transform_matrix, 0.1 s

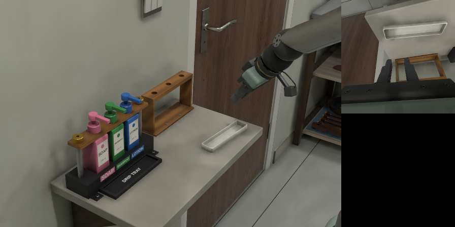R 461 -161 116, 56 -7 -83, 12 99 0, 27. Camera -46 937 742, 48 -72 -50, -83 -56 2
matrix: -0.820 0.124 0.558 0.461 0.103 0.992 -0.070 -0.161 -0.562 0.000 -0.827 0.116; gripper: 0.027

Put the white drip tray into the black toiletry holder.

matrix: -0.823 0.124 0.554 0.453 0.101 0.992 -0.072 -0.185 -0.559 -0.003 -0.829 0.077
